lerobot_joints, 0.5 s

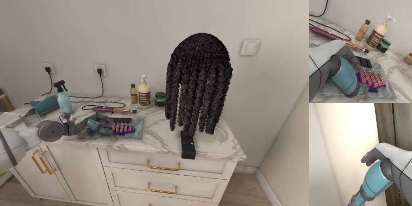R joints 11 82 91 137 54 -109 91, 437 -559 554, 80 -12 -58, 17 -89 42, 119, tips 21 -14 152, 30 130 154, 6 130 155. L joints 76 71 -53 106 93 -19 49, 781 289 44, 18 -85 -50, -98 -20 -1, 28, tips 22 -25 153, 22 -92 155, 9 -54 91. Torso joints 305. Base. Head 6 29. Camera 262 9 482, 87 9 -48, 10 -100 0
{"right_j1.pos": 11.1, "right_j2.pos": 82.4, "right_j3.pos": 90.6, "right_j4.pos": 137.0, "right_j5.pos": 54.3, "right_j6.pos": -108.8, "right_j7.pos": 91.1, "right_grip.pos": 100, "right_thumb_x.pos": 21.3, "right_thumb_y.pos": -13.5, "right_thumb_z.pos": 151.9, "right_index_x.pos": 29.9, "right_index_y.pos": 129.6, "right_index_z.pos": 153.6, "right_middle_x.pos": 5.7, "right_middle_y.pos": 130.2, "right_middle_z.pos": 154.5, "left_j1.pos": 76.2, "left_j2.pos": 71.2, "left_j3.pos": -52.8, "left_j4.pos": 105.7, "left_j5.pos": 93.0, "left_j6.pos": -18.9, "left_j7.pos": 49.5, "left_grip.pos": 24, "left_thumb_x.pos": 21.8, "left_thumb_y.pos": -24.6, "left_thumb_z.pos": 153.1, "left_index_x.pos": 21.6, "left_index_y.pos": -91.9, "left_index_z.pos": 155.0, "left_middle_x.pos": 8.9, "left_middle_y.pos": -54.3, "left_middle_z.pos": 90.8, "t1.pos": 305.0, "forward.pos": 0.0, "left.pos": 0.0, "turn_left.pos": 0.0, "pan.pos": 5.6, "tilt.pos": 28.5}

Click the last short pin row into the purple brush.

{"right_j1.pos": 11.1, "right_j2.pos": 82.4, "right_j3.pos": 90.6, "right_j4.pos": 137.0, "right_j5.pos": 54.3, "right_j6.pos": -108.8, "right_j7.pos": 91.1, "right_grip.pos": 100, "right_thumb_x.pos": 21.2, "right_thumb_y.pos": -13.5, "right_thumb_z.pos": 151.9, "right_index_x.pos": 30.0, "right_index_y.pos": 129.5, "right_index_z.pos": 153.6, "right_middle_x.pos": 5.7, "right_middle_y.pos": 130.2, "right_middle_z.pos": 154.5, "left_j1.pos": 79.5, "left_j2.pos": 72.3, "left_j3.pos": -52.5, "left_j4.pos": 107.5, "left_j5.pos": 87.2, "left_j6.pos": -23.7, "left_j7.pos": 55.7, "left_grip.pos": 24, "left_thumb_x.pos": 21.9, "left_thumb_y.pos": -24.4, "left_thumb_z.pos": 153.1, "left_index_x.pos": 21.3, "left_index_y.pos": -91.8, "left_index_z.pos": 154.9, "left_middle_x.pos": 8.9, "left_middle_y.pos": -54.4, "left_middle_z.pos": 92.5, "t1.pos": 305.0, "forward.pos": 0.0, "left.pos": -0.2, "turn_left.pos": 0.0, "pan.pos": 5.6, "tilt.pos": 28.5}
